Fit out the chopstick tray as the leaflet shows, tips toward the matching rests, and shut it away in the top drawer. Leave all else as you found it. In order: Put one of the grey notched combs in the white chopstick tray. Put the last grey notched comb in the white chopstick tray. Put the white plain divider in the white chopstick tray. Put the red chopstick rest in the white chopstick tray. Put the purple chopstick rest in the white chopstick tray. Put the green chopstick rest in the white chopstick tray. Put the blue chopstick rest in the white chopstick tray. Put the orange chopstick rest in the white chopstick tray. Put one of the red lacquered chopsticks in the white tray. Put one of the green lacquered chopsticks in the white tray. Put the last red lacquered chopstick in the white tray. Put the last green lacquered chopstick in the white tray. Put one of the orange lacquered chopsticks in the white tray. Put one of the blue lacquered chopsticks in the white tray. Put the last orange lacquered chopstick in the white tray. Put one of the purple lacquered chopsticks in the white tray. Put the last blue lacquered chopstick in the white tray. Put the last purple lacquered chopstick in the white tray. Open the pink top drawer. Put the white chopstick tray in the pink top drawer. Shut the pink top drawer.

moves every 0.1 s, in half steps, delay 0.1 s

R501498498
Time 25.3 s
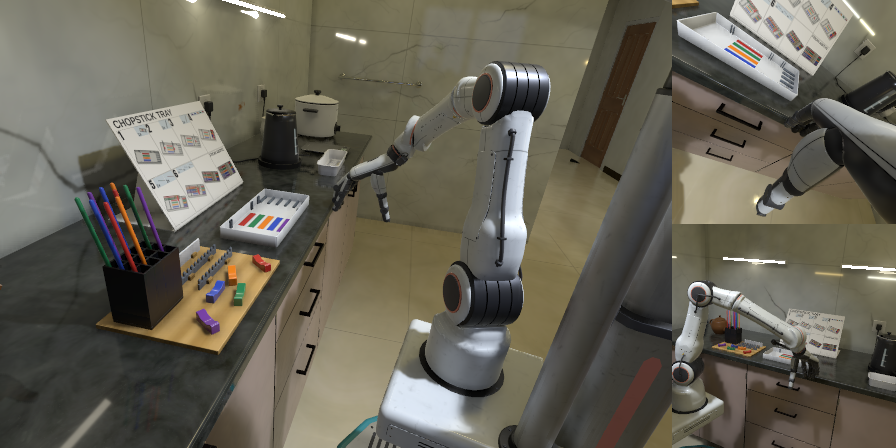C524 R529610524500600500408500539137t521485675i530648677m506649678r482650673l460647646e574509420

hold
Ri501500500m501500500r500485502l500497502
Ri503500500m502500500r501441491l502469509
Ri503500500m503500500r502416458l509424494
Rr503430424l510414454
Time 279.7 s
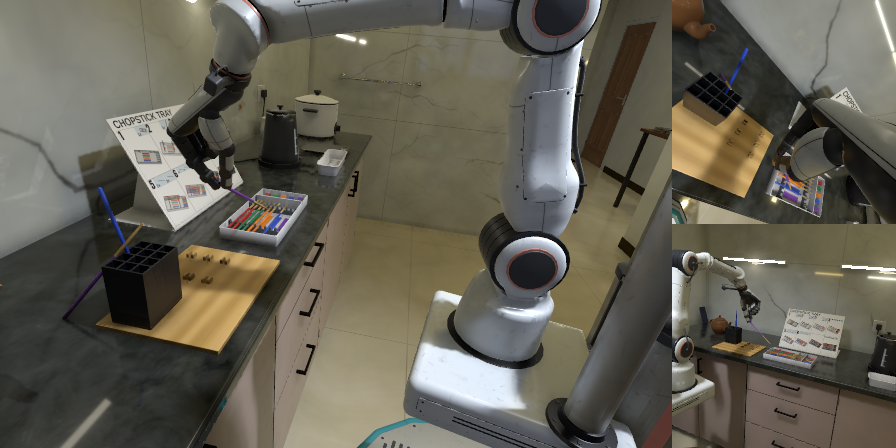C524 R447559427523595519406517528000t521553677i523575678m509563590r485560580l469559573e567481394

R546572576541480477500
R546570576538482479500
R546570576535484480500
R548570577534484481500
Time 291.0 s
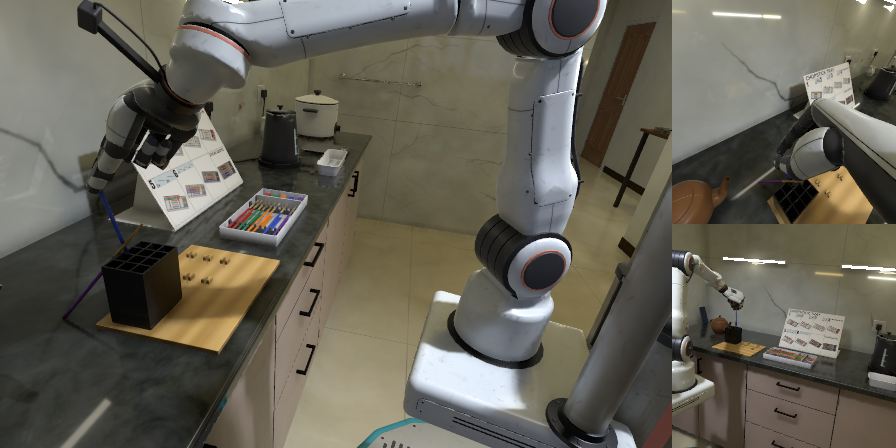C524 R413548390448583481461496592000t522554676i523577678m509564590r486560580l469559573e565482389

hold
hold
R497466498
R492432495
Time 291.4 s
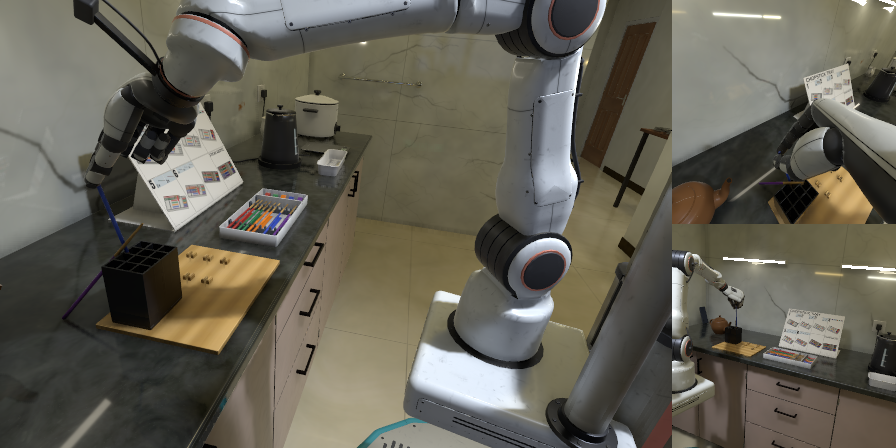C524 R413546390448583481461496592000t522554676i523577678m509564590r485561580l469559572e564482389

R489406491
R488398492
R496410507503498499500
R510430528505494496500
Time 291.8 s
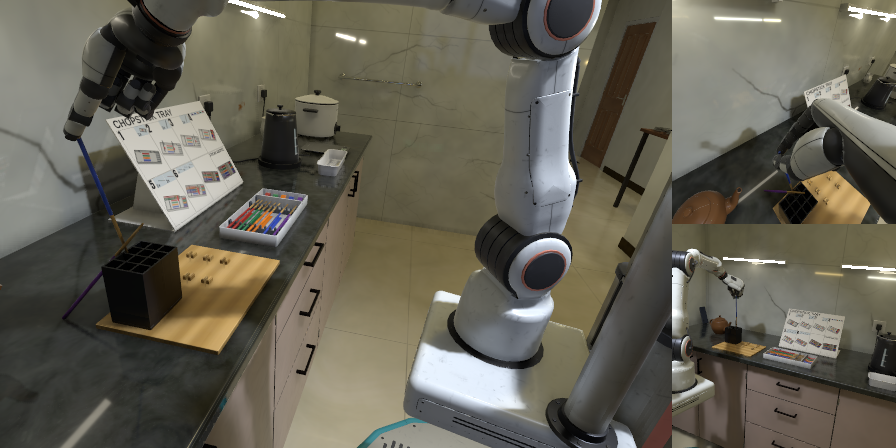C524 R410529388448583481461496592000t522554676i523577678m509564590r485561580l469559572e563482388

R531462559512490489500
R548488584520486484500
R552518589525482480500
R551538583529482478500
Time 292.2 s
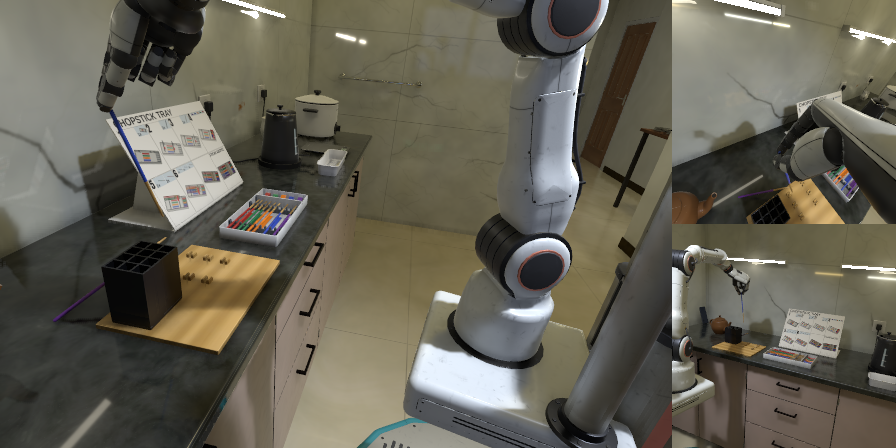C524 R416520399456589486454491588000t522554676i523577678m509564590r485561580l469559572e566481390

R546556576532480473500
R543566566533480471500
R540574562535478473500
R539576561536478471500
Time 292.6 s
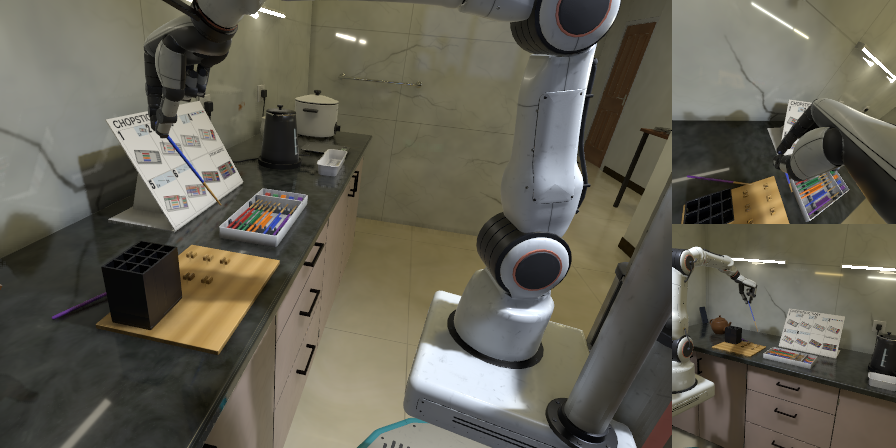C524 R428535419477597504436482575000t522554676i523577678m509564590r485561580l469559572e571480392

R542576561536478471500
R540578560536478471500
R542578561539476470500
R542580561537476469500
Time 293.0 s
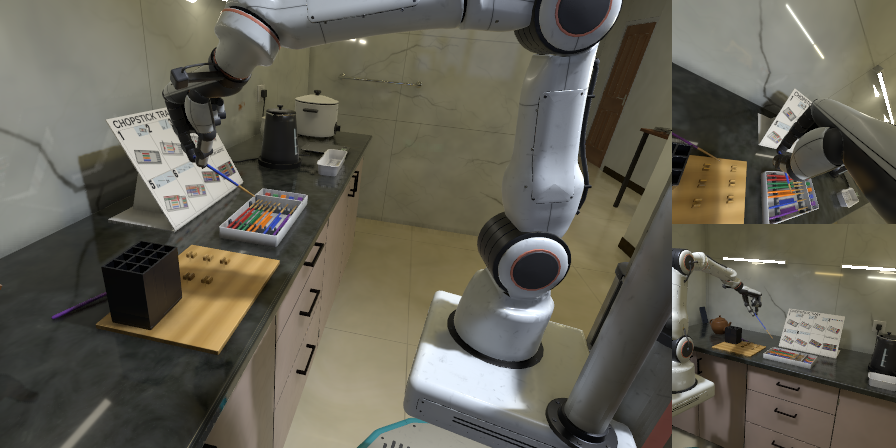C524 R437552434496596529420480556000t522554676i523577678m509564590r485561580l469559572e572480392

R543580559536478471500
R543580559535478473500
R544580560532478473500
R544580560530480476500
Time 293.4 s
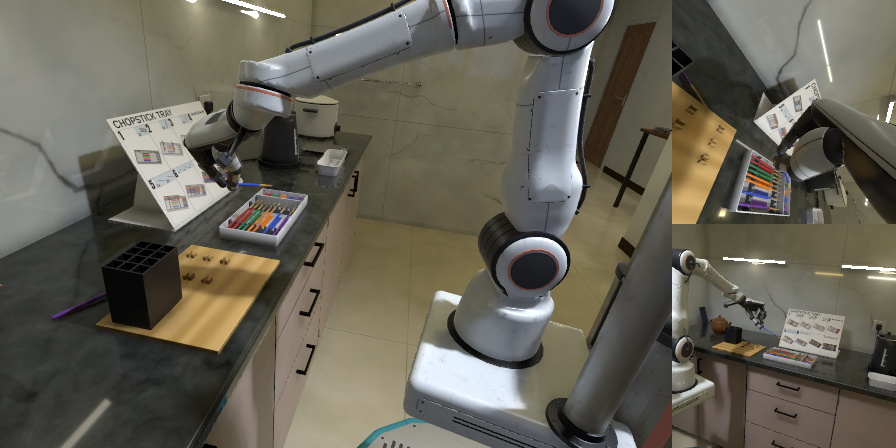C524 R447569448509584554407487536000t522554676i523577678m509564590r485561580l469559572e570481393

R543580562529482478500
R544580560525484480500
R538564551519488486500
R530550539514490490500
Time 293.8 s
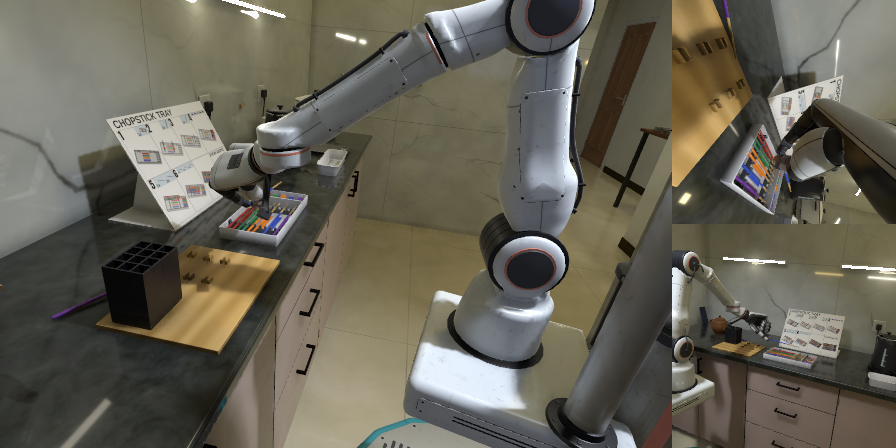C524 R457586462514569571402498522000t522554676i523577678m509564590r485561580l469559572e566481395

R515526522508494495500
hold
R503498499
hold
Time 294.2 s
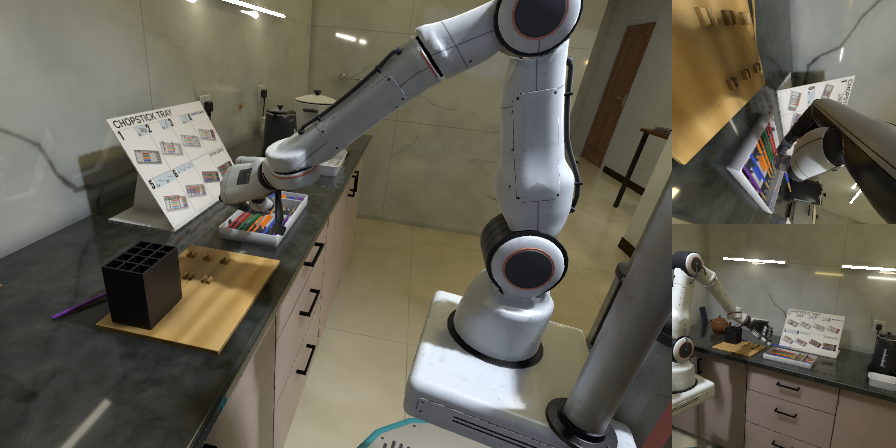C524 R459591467513565575402500518000t522554676i523577678m509564590r485561580l469559572e563482397

R502500501497502501500
R502514504487502501500
R503530507479504503500
R501532506481504504500
